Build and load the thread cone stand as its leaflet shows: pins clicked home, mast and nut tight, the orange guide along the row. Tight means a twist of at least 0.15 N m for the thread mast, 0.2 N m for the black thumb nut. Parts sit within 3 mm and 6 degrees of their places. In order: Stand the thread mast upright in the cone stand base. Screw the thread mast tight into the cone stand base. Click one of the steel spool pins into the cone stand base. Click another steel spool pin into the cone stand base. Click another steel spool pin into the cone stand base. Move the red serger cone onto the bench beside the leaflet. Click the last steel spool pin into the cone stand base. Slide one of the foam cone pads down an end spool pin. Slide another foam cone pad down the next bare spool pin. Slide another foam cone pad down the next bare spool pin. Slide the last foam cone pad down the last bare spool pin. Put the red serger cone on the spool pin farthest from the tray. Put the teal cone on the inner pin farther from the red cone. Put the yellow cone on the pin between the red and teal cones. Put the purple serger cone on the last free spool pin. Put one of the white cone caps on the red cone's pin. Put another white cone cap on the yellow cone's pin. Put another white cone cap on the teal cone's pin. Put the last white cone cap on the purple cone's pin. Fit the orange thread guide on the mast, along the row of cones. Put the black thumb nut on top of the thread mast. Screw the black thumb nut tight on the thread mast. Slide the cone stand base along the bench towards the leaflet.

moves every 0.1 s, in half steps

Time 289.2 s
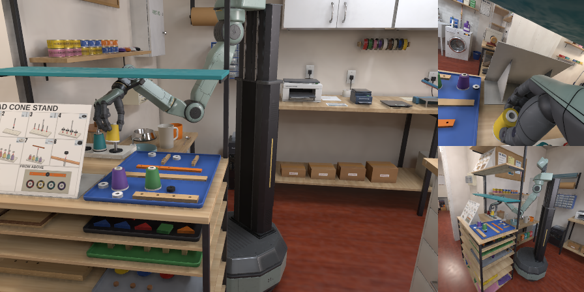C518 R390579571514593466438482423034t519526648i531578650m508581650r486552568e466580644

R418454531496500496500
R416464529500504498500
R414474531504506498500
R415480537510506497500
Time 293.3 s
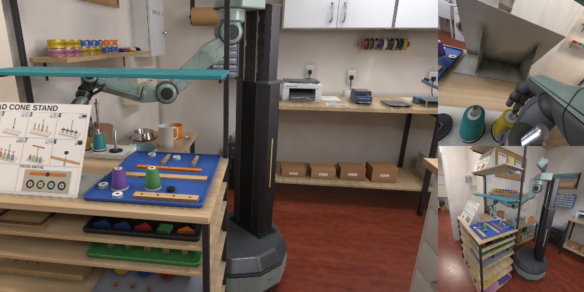C518 R353594590522596484445498417052t519521649i531592650m508591650r487548580e435558646

R500462502500520500500
R504446500500524502500t500499500i500501500m500502500
R523442482496516506500
R543446462493506513500
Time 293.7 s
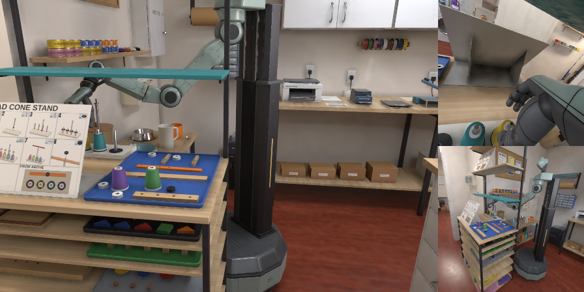C518 R356582587515597479434494425054t519520649i531592650m508593650r487548580e439562646

R562458447489502515500
R573474440487504513500
R580492441480508504500
R582508443475512492500
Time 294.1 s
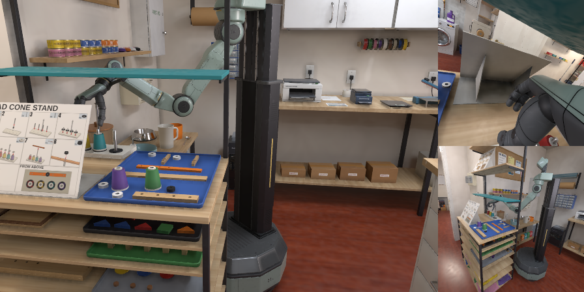C518 R372578574507594467431481431054t519520649i531592650m508593650r487548580e453573643

R580518443473516486500
R578524442473518484500
R573530436476518482500
R565534431480520482500
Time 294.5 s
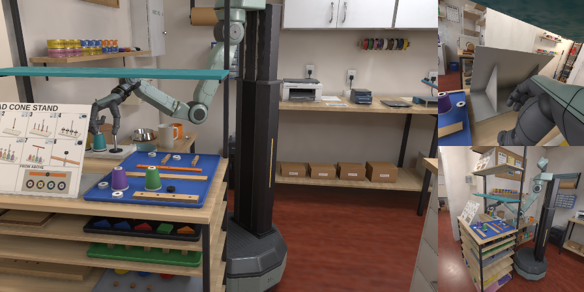C518 R389583559512585449419479445054t519520649i531592650m508593650r487548580e470582644

R554540423487524483500
R546542418491524485500
R541540414493524485500
R539536413495524486500
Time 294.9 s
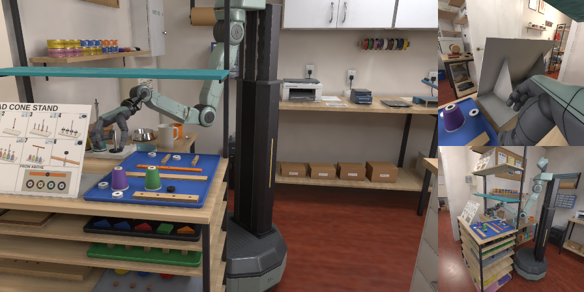C518 R399591540512580441408486463054t519520649i531592650m508593650r487548580e479585640

R541528410497524488500
R541516408497524488500
R541504406497524488500
R543496406497522490500
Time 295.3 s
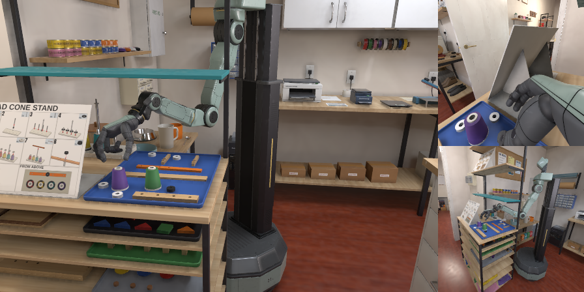C518 R408594519508577437402495481054t519520649i531592650m508593650r487548580e482583631

R541490410499520492500
R537488417499516492500
R529488435500512494500
R519492458500510496500
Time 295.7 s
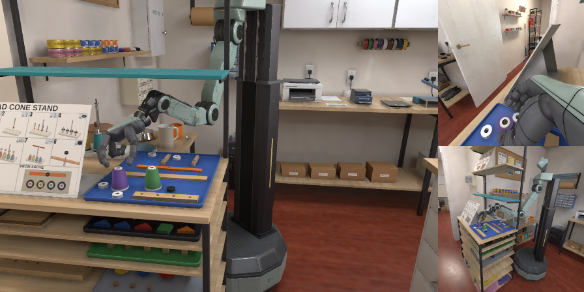C518 R415592504505577436400500491054t519520649i531592650m508593650r487548580e483577618

R509496481
hold
hold
hold
R500500500
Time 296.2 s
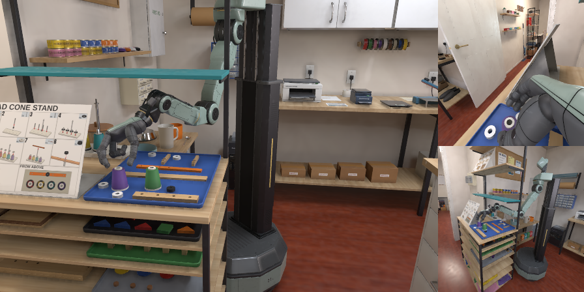C518 R416592502504577436400500494054t519520649i531592650m508593650r487548580e483576616

R500510500
R500526500
R500538500
R500538500
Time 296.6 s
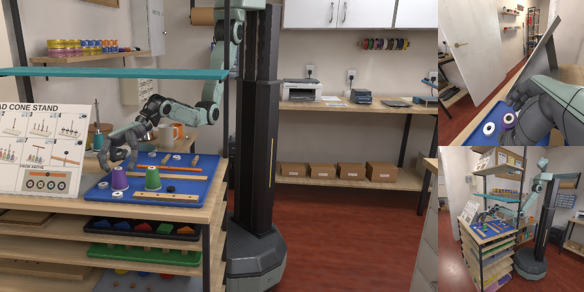C518 R416597502505577436400500493054t519520649i531592650m508593650r487548580e484577617

R500528500
R500512500
hold
hold
Rt500504500i500495500m500496500
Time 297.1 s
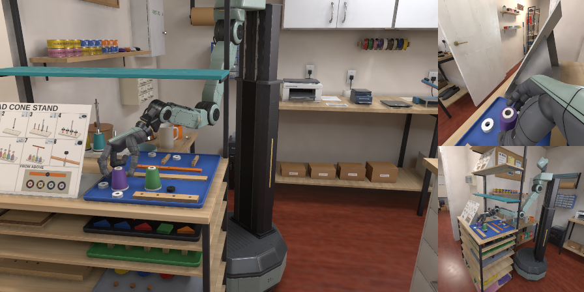C518 R416600502504577436400500493054t519520649i531592650m508593650r487548580e484577617

Rt500505500i500494500m500495500
Rt500505500i500494500m500495500
Rt500504500i500493500m500495500
Rt500504500i500493500m500495500
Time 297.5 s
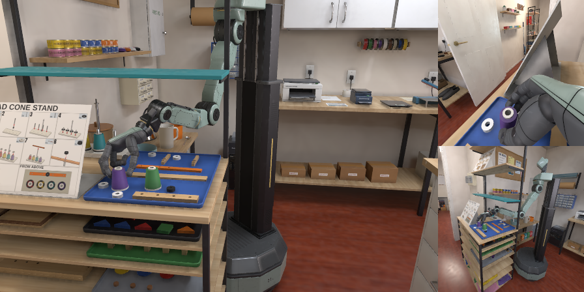C518 R416600502504577436400500493042t520525649i531585650m508587650r487548580e484577617

Rt500504500i500493500m500495500
Rt500504500i500493500m500495500
Rt500499500i500499499m500495500
Rt500504499i499497499m500499499
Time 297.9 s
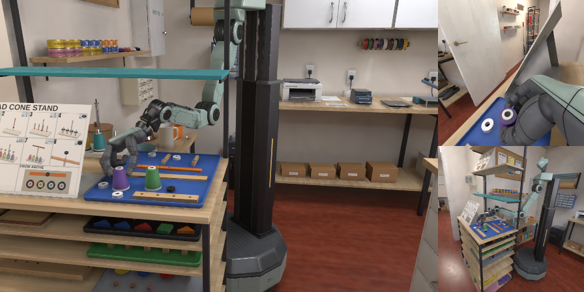C518 R416600502504577436400500494036t520526649i531580651m508582650r487548580e484577617

Rt500509499i499496499m500499499r500500497
Rt501511498i499495499m500499499r500500496
Ri499494499m500497499
Rm500496499r500500497
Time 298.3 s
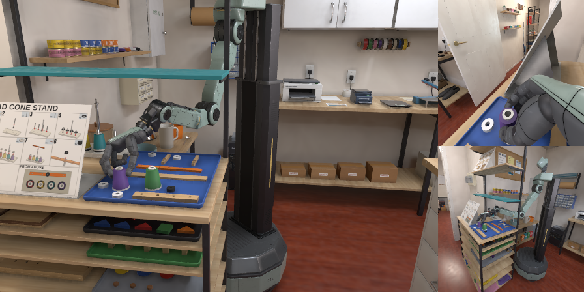C518 R416600502504577436400500493035t520528649i531580651m508582650r487548576e484577617

Rr500500497
Rr500500497
Rr500501497
Rr500501497
R500492500
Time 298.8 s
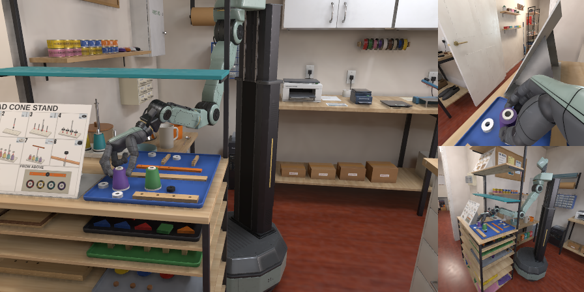C518 R416600502504577436400500493034t520527649i531579651m508582650r487549571e484577617

R500474500r500501497
R497464512496500500500
R494468531490500501500
R489476557482502499500r500502499
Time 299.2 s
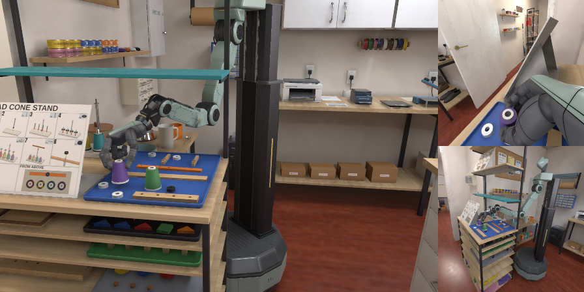C518 R415594505504574433400500494034t520527649i531579651m508582650r487550568e484579620

R483484582474502500500
R482490594472502502500
R480490596474502502500
R480486596478500504500
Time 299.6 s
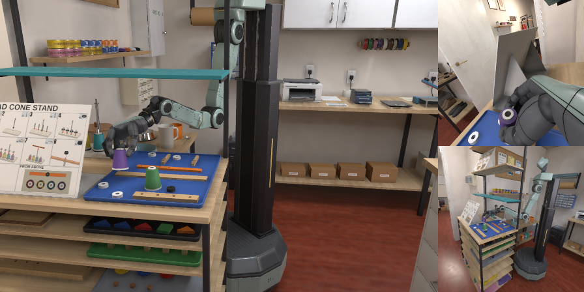C518 R411590524502560420400498496034t520527649i531579651m508582650r487552568e490587638

R478484594484500505500
R478484594488500505500
R477482592490498505500
R477476590
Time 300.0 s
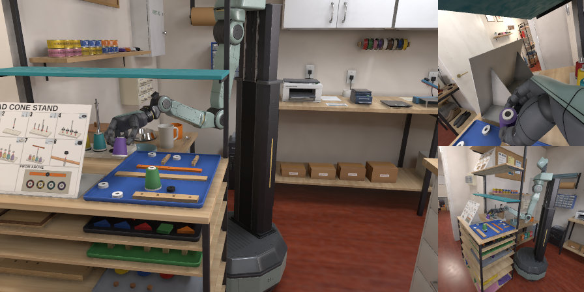C518 R406586545500552414400493495034t520527649i531579651m508582650r487552568e496590652

R475470588
R473464584506498500500
R470460581512498499500
R466458579518498499500
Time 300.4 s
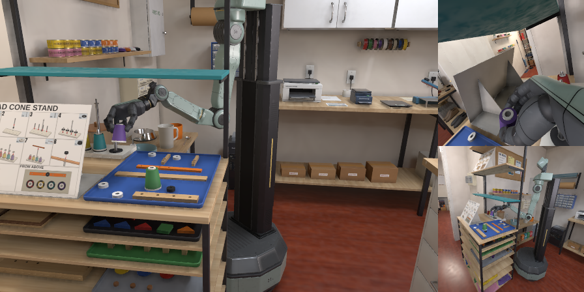C518 R401579562501554416400493494034t520527649i531579651m508582650r487552568e496591656

R460460575526498496500
R457464570532500493500
R461472559532502493500
R469484543526502496500
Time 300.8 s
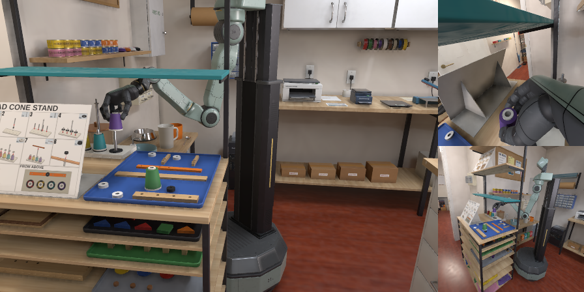C518 R392571580503570429400498493034t520527649i531579651m508582650r487552568e483588652

R480500526518500497500
R489508513512500497500
R494504504
R498500500
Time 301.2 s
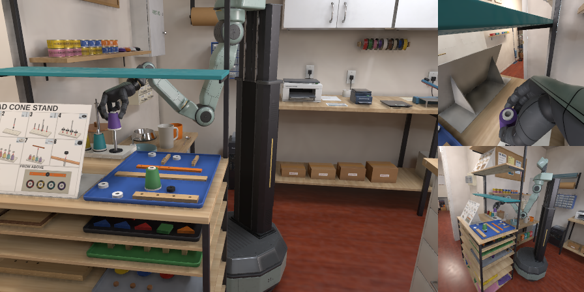C518 R389572584505576436400500493034t520527649i531579651m508582650r487552568e478586651

hold
Rt500509498m500497499
R500502502498500502500
R498506506495502506500
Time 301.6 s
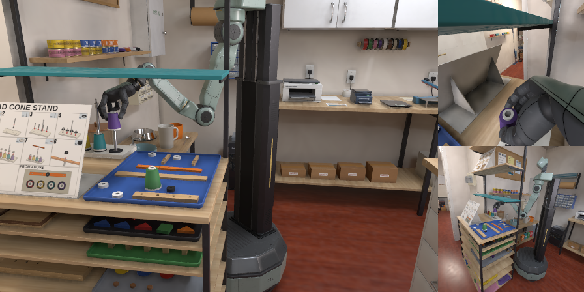C518 R389573585503576435400499494034t519527648i531579651m508582650r487552568e479586651

R500518506495508508500
R502536502496518504500
R504542498498528500500
R506538498500534500500
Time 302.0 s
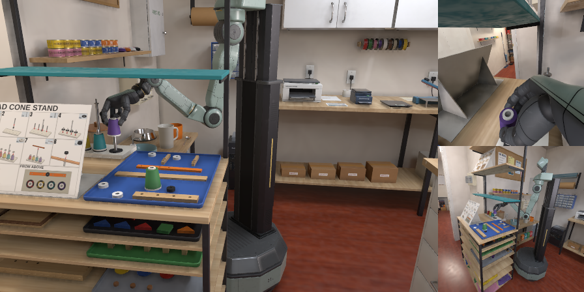C518 R389580585491574434401497510034t519527648i531579651m508582650r487552568e488589654

R506532498502538502500
R506530498500538500500
R506530498500538500500
R504536498500536500500
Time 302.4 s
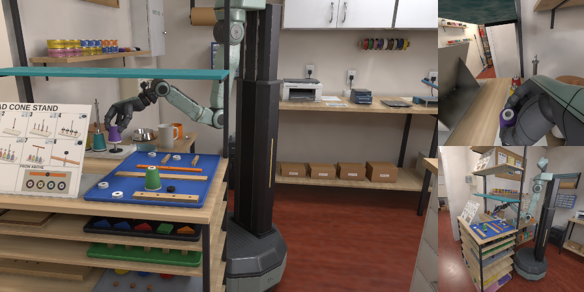C518 R389586585474575439406496535034t519527648i531579651m508582650r487552568e495591654

R504536496500534500500
R504536496502530500500
R504530496502524500500
R502522498500516500500
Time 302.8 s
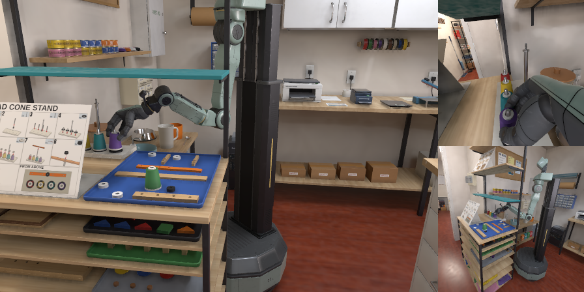C518 R390594584460575447418496557034t519527648i531579651m508582650r487552568e498591653

R500512498500510500500t500504499i500497499m500498499
R500506500t500501500i500500501m500500501
Rt500499500i500501500m500501500
Ri500501500m500501500
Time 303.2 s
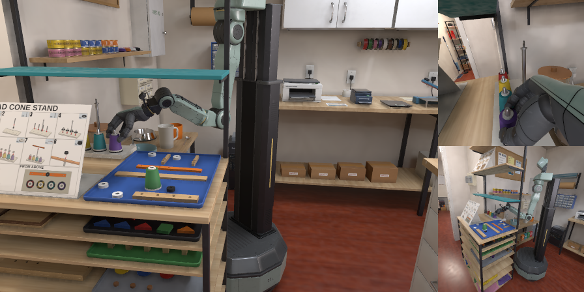C518 R389595584458575448419496559037t519526648i531581651m508583650r487552568e498591653

Rt500499500i500501499m500501499
Rt500499500i500501500m500502500
Rt500495500i500505500m500505500r500500501
Rt500492500i500510499m500508500r500498505
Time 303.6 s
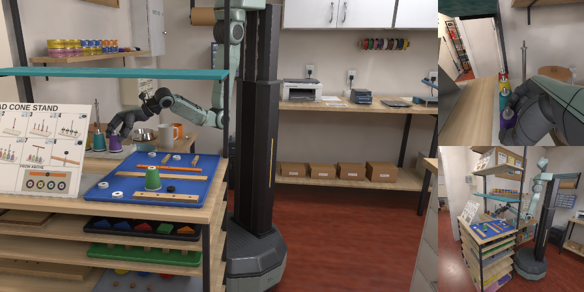C518 R389595584458575448419496559044t519523648i531584651m508587650r487552568e498591653

Rt500495500i500510499r500497508
Ri500506499r500497508
Rt500501500r500499506
hold
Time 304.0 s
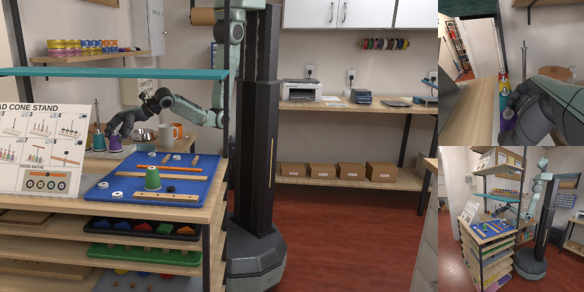C518 R389595584458575448419496559054t519519648i531592650m508592650r487549577e498591653

Rr500500502
hold
hold
R500492500500496500500i500499500r500500501
R498484500500488500500
